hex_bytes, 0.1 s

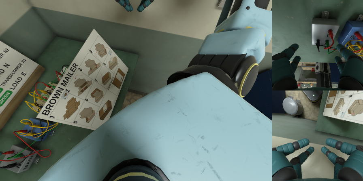R -5 266 468, 0 100 0, -100 0 4, 33, tips 19 -24 109, 19 24 109, -19 17 131, -19 -17 131. L -562 465 -128, 42 91 -9, 21 0 98, 93, tips 18 54 131, 19 -55 132, -19 -55 131, -19 55 131. Base. Head -40 68. Camera 596, 0 93 38, 100 0 0

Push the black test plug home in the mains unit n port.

800800800800800800B578008008008008008008008008008008008007F67F680B7AC81D75356B8007CE7E380083480A8008358098007CB80A800800800800800
